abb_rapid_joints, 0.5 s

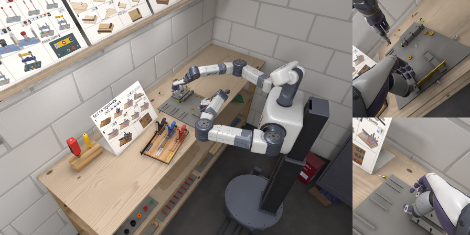R joints 85 38 -85 73 69 -54 51, 733 -198 103, 3 25 -97, 100 -10 0, 20, tips 15 22 124, 15 71 125, 6 44 74, -10 40 66, -21 39 59. L joints 86 5 -93 101 50 -77 77, 484 -142 76, 0 0 -100, -91 41 0, 18, tips 15 -30 125, 21 -64 125, 4 -63 125, -12 -64 122, -28 -66 110. Torso joints 669. Base. Camera 216 1123 1253, 26 -67 -70, -93 -36 -1
T_ROB_R: MoveAbsJ [85.0,38.1,-85.4,73.4,68.6,-54.1,51.1], vmax, fine, tool0;
T_ROB_R: g_MoveTo 20.4;
T_ROB_R: Set_thumb [15.0,22.0,124.1];
T_ROB_R: Set_index [14.9,71.2,124.9];
T_ROB_R: Set_middle [6.2,43.5,74.1];
T_ROB_R: Set_ring [-9.7,39.9,65.8];
T_ROB_R: Set_little [-21.0,38.6,59.2];
T_ROB_L: MoveAbsJ [86.1,5.0,-92.7,101.0,49.9,-77.4,76.7], vmax, fine, tool0;
T_ROB_L: g_MoveTo 18.5;
T_ROB_L: Set_thumb [14.6,-30.0,124.6];
T_ROB_L: Set_index [21.2,-63.7,125.4];
T_ROB_L: Set_middle [3.6,-63.3,124.8];
T_ROB_L: Set_ring [-12.4,-63.8,121.8];
T_ROB_L: Set_little [-28.0,-66.2,109.6];
Set_torso [669.0];
Set_base [0.0,0.0,0.0];

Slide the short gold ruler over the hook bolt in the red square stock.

T_ROB_R: Set_thumb [15.2,21.2,124.0];
T_ROB_R: Set_index [14.7,70.9,124.8];
T_ROB_R: Set_middle [6.1,43.7,73.8];
T_ROB_R: Set_ring [-9.8,39.9,65.7];
T_ROB_R: Set_little [-21.1,38.8,58.8];
T_ROB_L: MoveAbsJ [83.4,5.4,-95.0,101.8,45.6,-76.3,78.5], vmax, fine, tool0;
T_ROB_L: g_MoveTo 18.8;
T_ROB_L: Set_thumb [14.6,-29.3,124.6];
T_ROB_L: Set_index [21.3,-64.3,125.3];
T_ROB_L: Set_middle [3.7,-62.6,124.8];
T_ROB_L: Set_ring [-12.4,-63.3,121.8];
T_ROB_L: Set_little [-27.9,-66.3,109.6];
